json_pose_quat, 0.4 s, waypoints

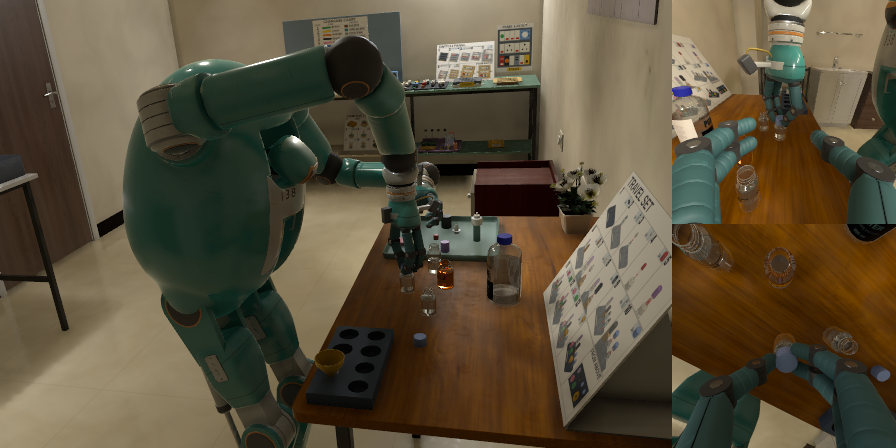R 372 17 77, 2 -3 -100, 67 -74 3, 13, tips 0 -15 145, 12 15 146, -12 15 146. L 362 157 129, 4 -99 -15, -100 -4 -1, 59, tips 0 38 145, 12 -38 147, -12 -38 147. Base. Camera 627 -1092 587, -32 88 -34, 95 31 -8
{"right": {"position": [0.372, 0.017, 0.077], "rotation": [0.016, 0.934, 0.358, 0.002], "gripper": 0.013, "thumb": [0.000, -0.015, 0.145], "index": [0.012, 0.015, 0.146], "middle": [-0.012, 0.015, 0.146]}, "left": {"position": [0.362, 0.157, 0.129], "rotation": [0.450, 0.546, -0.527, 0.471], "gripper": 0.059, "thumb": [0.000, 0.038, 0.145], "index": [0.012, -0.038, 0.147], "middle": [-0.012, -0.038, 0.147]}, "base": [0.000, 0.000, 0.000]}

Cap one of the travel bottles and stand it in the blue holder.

{"right": {"position": [0.365, 0.010, 0.100], "rotation": [0.007, 0.714, 0.700, -0.005], "gripper": 0.000, "thumb": [0.000, 0.009, 0.134], "index": [0.012, -0.003, 0.138], "middle": [-0.012, -0.005, 0.137]}, "left": {"position": [0.360, 0.117, 0.118], "rotation": [0.452, 0.548, -0.525, 0.468], "gripper": 0.046, "thumb": [0.000, 0.033, 0.145], "index": [0.012, -0.030, 0.146], "middle": [-0.012, -0.031, 0.147]}}
